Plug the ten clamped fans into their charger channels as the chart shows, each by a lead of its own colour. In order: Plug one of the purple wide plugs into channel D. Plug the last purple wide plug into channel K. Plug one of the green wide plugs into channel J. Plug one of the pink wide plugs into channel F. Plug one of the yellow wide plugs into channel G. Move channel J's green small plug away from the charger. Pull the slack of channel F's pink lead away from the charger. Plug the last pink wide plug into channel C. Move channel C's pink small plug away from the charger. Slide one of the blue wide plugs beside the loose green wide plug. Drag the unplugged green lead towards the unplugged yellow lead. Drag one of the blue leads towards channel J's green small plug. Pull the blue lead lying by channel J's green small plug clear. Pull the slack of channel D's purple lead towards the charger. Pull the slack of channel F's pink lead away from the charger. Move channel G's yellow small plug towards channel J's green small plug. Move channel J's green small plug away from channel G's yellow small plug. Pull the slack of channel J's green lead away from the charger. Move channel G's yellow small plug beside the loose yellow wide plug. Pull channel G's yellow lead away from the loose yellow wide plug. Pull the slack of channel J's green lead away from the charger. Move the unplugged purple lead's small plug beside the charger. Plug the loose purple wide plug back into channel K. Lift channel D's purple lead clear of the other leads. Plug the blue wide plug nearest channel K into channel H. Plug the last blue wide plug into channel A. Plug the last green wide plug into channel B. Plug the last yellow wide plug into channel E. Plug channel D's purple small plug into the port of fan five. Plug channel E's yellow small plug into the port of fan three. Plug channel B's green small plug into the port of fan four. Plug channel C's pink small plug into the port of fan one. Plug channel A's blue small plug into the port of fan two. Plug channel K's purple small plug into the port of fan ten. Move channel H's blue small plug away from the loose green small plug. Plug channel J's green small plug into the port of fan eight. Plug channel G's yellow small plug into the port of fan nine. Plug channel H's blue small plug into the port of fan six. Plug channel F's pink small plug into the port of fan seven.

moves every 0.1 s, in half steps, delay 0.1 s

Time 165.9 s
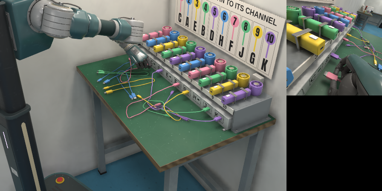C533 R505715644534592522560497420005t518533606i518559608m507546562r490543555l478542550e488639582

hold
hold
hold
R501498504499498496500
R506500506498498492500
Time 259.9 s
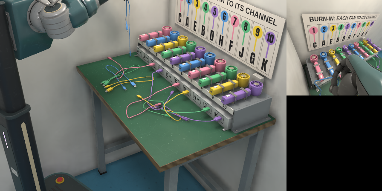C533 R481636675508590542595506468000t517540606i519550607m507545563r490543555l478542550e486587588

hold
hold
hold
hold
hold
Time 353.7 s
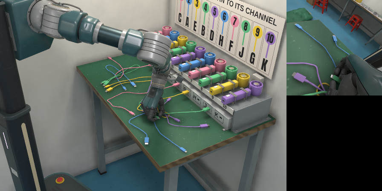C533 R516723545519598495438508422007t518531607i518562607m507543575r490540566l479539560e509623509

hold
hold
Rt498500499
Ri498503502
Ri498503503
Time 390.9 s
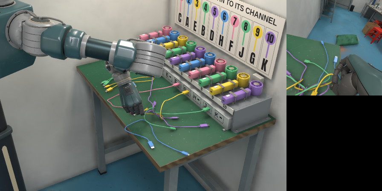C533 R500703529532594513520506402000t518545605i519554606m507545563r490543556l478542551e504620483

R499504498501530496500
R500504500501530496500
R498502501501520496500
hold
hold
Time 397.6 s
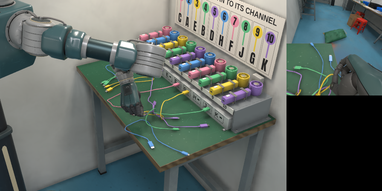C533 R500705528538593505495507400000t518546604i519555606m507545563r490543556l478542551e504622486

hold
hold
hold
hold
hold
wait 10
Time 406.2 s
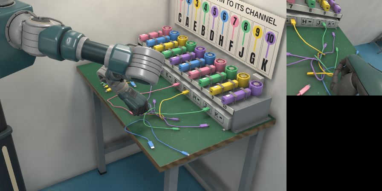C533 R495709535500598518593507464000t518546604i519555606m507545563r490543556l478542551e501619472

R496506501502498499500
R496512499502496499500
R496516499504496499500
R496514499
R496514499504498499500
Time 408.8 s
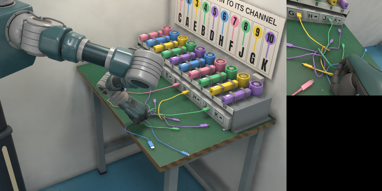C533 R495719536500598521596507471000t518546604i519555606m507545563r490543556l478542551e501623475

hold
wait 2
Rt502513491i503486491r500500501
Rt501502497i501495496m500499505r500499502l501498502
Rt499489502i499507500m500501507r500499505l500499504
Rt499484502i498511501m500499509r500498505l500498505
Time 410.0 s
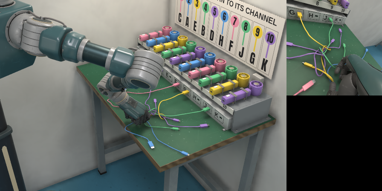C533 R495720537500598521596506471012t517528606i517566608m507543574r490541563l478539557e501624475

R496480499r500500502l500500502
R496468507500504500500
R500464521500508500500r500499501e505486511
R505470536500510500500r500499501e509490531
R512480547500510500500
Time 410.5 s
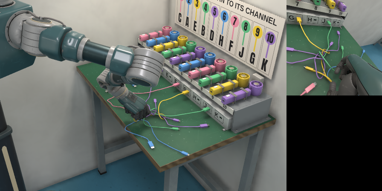C533 R495714540500598522594507467011t517528606i517566608m507543574r490540566l478539560e502622476

R513490550500508500500
R516498552500508500500
R512502540
R506500521
hold
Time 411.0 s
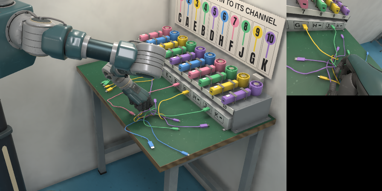C533 R499713551502598522592507462011t517528606i517566608m507543574r490540566l478539560e504623486

R498498499
hold
R500508506498494501500t500501500
R505524517492484500500t500505499i501496499m500500499r500500499l500500499
R509536522488478502500t500502500i500498500m499500500r499500500l501500500
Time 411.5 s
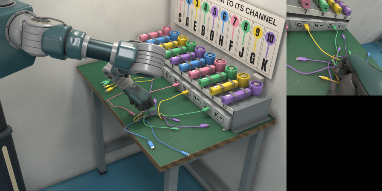C533 R499714552501598521593507464011t517529606i517565608m507543574r490540566l478539560e504623487

R508538525489478503500t500503499i500497499r500501500
R505532517492484502500t501508497i501492497m500500498r500501498l500500498
R502524508496492501500t500499500i500499500m500500501r501500500l500499500
R499518502t501503499i501495498m500500499r500500499l500500499
R496514501t499496502i499504502m500501502r500500501l500500501
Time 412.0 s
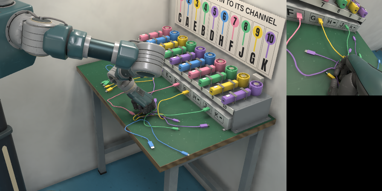C533 R501722556497599513597506477001t518535604i518559606m506543572r490541565l479539558e504625493

R498512501i499504502
Ri499505503r500500501
Rt500499501
Ri499505503
hold
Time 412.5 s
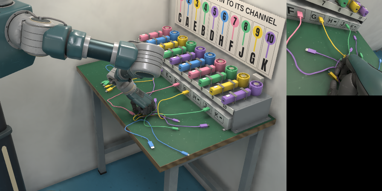C533 R501723556497599513597506477006t517532606i518560606m506544574r490540566l478539559e504626494

Ri499506504
hold
hold
R500500500i498507505
R499498502501502502500
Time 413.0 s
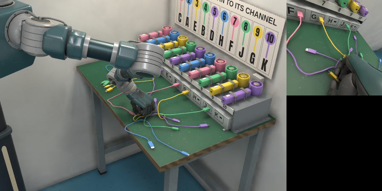C533 R501723556497599513597506477006t517532607i518561607m506544574r490540566l478539559e504626494

R502498506500508500500
R502500508500510500500i499506503
R500502506500508500500
R499502504i499505502
hold
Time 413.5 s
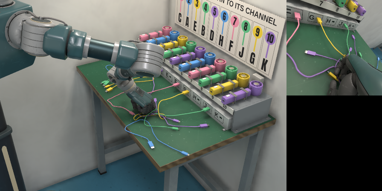C533 R501722557498599513596506471007t517532607i517564609m506544574r490540566l478539559e504627496

hold
Ri499503501
Ri500501501
Rt500505500i501494500
Rt500504500i501494499
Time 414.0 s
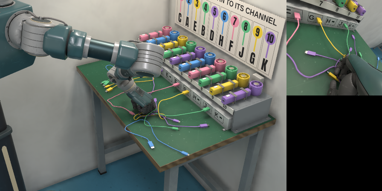C533 R501723557498599513596506471007t517532607i517564609m506544574r490540566l478539559e504627496

Ri501494499
Rt500501500i501494499
Ri501494500
Rt500502500i501494500
Rt500498499i500499499
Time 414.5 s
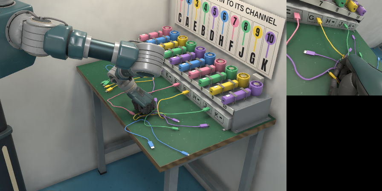C533 R502723558498599513596506471000t517536607i519557609m506544574r490540566l478539559e504627496

Rt501503498i501495497m500500499r500500499l501500499
Rt501508495i502491494m500500497r500500497l501500497
Rt501511494i502488493
Rt501510495i501490494m500500497r500500497l501500497
Rm500500497r500500497l501500498
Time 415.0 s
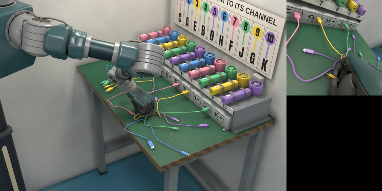C533 R501723558498599513596506471000t518537605i521554607m506544572r490540563l479539557e504627496

Rm500500497l500500498
Ri501490494m500500497r500500497l500500498
R496496499m500500497l500500498
R494492502502500499500m500500497r500501497l500501498
R490490507504500499500
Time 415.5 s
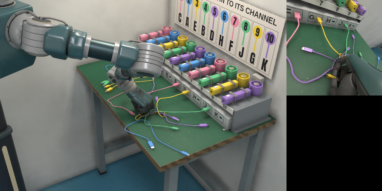C533 R501722558498599513596506471000t517537605i522554607m506544567r491540559l479539553e504627496

R487490512504498499500t501510495m500500497l500501499
R482490516504498499500r499501499l500501499
R479490519504498499500
R477492520504496499500
R477492520504496499500t502510495i498490494m500501499r500501499l500501499e499498519
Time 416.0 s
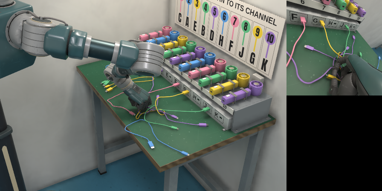C533 R497720561498599517596506473000t517538605i523554608m506544563r490542557l478541552e504627498

R481494514
hold
hold
hold
hold
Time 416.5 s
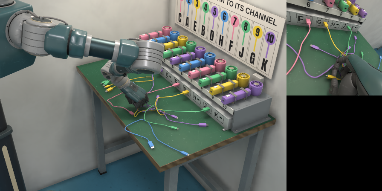C533 R495719564498598518596506474000t516538606i523553608m506545562r490542556l478542551e503627501

hold
hold
R485496505
R471494509498502501500
R464494513496504501500
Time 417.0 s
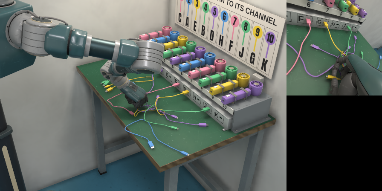C533 R494719564498598518596506474000t516538606i523553608m506545562r490542556l478542551e503627501

R464494513494504502500
R464492511496504501500
R464492507496506501500
R464494505496506501500
R464494505496508501500
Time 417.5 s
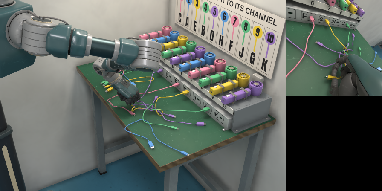C533 R485717567498599515595507469000t516538606i523553608m506545562r490542556l478542551e502629508

R462494507496508501500
R466494506496506501500
R478496503498504501500
R490498501
hold
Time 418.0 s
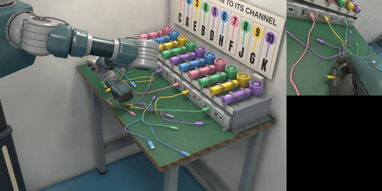C533 R478716568497599512593507465000t516538606i523554608m506545562r490542556l478542551e501632514

hold
hold
hold
hold
hold
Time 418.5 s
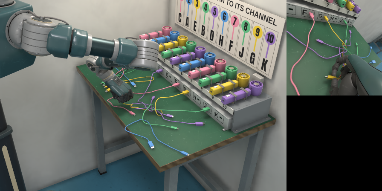C533 R478717568497599512593507465000t516538606i523554608m506545562r490542556l478542551e500632514

hold
hold
R490498503
R483498505499502498500
R477500507
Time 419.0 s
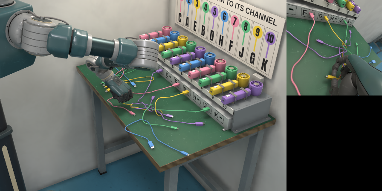C533 R477716568497599512593507465000t516537606i523554608m506545562r490542556l478542551e500632514

R477500507500502500500
R477500507500502500500
R479498506
R479498506500502500500
R479498506500502500500
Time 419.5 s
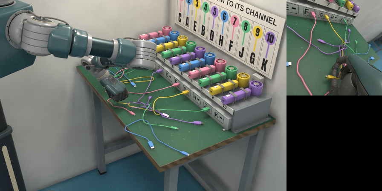C533 R472716570498599512593506463000t516537606i523554608m506545562r490542556l478542551e499634518

R477500507500502500500
R479500506500502500500
R485500505500502500500
hold
hold
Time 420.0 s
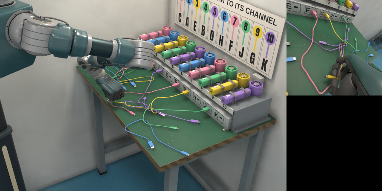C533 R468717571498599512592506461000t516537606i523554608m506545562r490542556l478542551e497636522

hold
hold
hold
hold
hold
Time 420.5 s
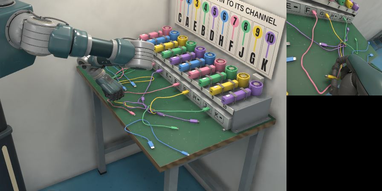C533 R468717571498599512592506461000t516537606i523554608m506545562r490542556l478542551e497636522

hold
hold
hold
hold
hold
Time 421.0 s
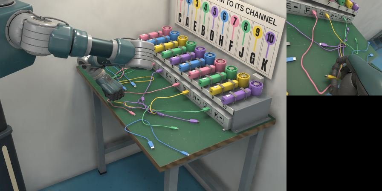C533 R468717571498599512592506461000t516537606i523554608m506545562r490542556l478542551e497636522

hold
hold
R493502504500498500500
R490504507500494500500
R486506508500494500500
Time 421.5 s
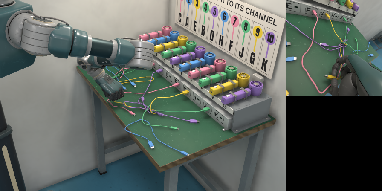C533 R468717572498599512592507462000t516537606i523554608m506545562r490542556l478542551e497636522

R486506508500494500500
R486506508500494500500
R488504508500494500500
R491502505500496500500
hold
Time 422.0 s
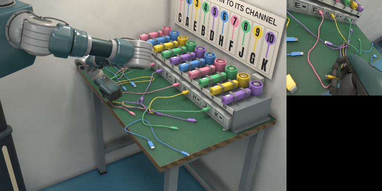C533 R465718574497599512594507467000t516537606i523554608m506545562r490542556l478542551e495637525

hold
hold
hold
hold
hold
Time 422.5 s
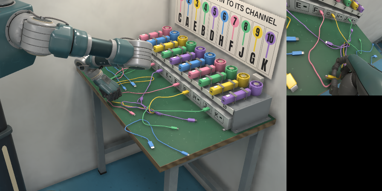C533 R465718574497599512594507468000t516537606i523554608m506545562r490542556l478542551e495637525

hold
hold
hold
R502502506501500498500
R508504512503500497500
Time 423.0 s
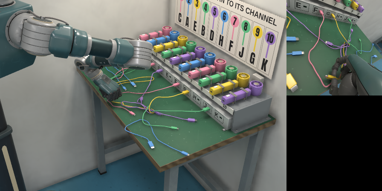C533 R465718574497599512594507468000t516537606i523554608m506545562r490542556l478542551e495637525

R511506515504500499500
R510506514504500499500
R507510510504500499500
R504512507
R502514506
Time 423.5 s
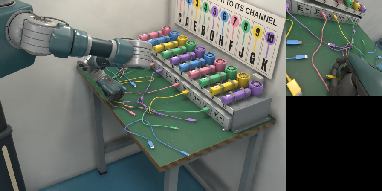C533 R468721578498599515594507468000t516537606i523554608m506545562r490542556l478542551e495637525

R501512504
R499508502
R498502501
hold
hold
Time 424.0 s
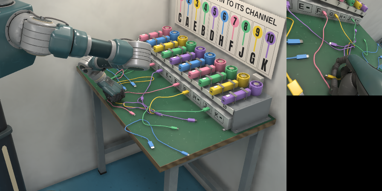C533 R468723578498599515595507468000t516537606i523554608m506545562r490542556l478542551e495638526

hold
hold
Rt501505497i498493496
Rt500500501i500499500
Rt500499500i500501500
